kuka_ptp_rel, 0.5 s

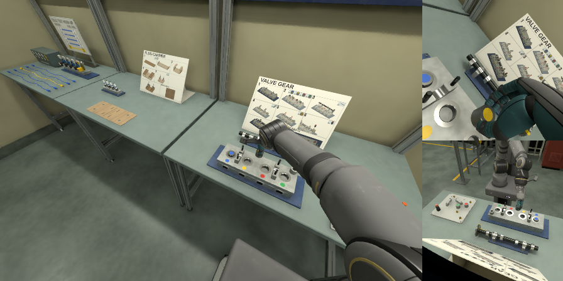R joints -30 5 4 107 -27 38 44, 458 224 130, -1 -1 -100, 99 12 -1, 23, tips 13 22 104, 20 58 105, 6 58 105. Torso joints 452. Base. Camera 10 199 596, 62 34 -71, 49 -87 0

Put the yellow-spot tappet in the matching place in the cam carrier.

PTP_REL {A1 -2.21, A2 3.90, A3 0.09, A4 1.80, A5 -5.65, A6 -4.63, A7 7.08}
GRIP(8.0)
